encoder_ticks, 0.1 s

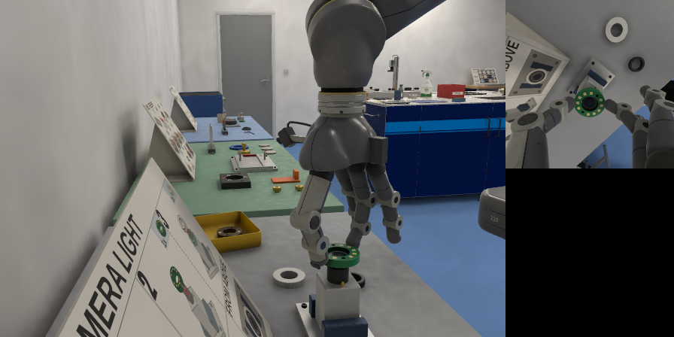R joints -28 21 -23 99 -11 73 139, 587 90 139, 1 0 -100, -92 -39 -1, 51, tips 0 -38 176, 30 95 176, 0 36 178, -30 94 176. Torso joints 692. Base. Camera 865 568 376, -30 -92 -23, -95 32 -2
1731,2289,1791,3170,1923,2873,3633,51,0,-38,176,30,95,176,0,36,178,-30,94,176,692,0,0,2048

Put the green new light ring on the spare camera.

1731,2291,1792,3172,1925,2869,3634,36,0,-25,173,30,95,176,0,16,173,-30,94,176,692,0,0,2048
